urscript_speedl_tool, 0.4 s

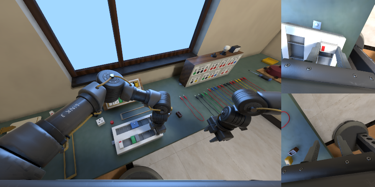R 387 585 213, 0 100 0, 11 0 -99, 50. L 100 651 270, 2 100 2, 37 1 -93, 43. Base. Head 0 48. Camera 706, 0 74 67, 100 0 0

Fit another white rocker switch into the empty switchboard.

speedl(in_tool([0.000, 0.000, 0.000, 0.00, 0.00, 0.00]), a=5) # right
rq_move(140) # right
speedl(in_tool([0.002, 0.002, -0.022, -0.01, -0.01, 0.00]), a=5) # left
rq_move(121) # left
set_base([0.000, 0.000, 0.000])
set_head([0.00, 0.00])
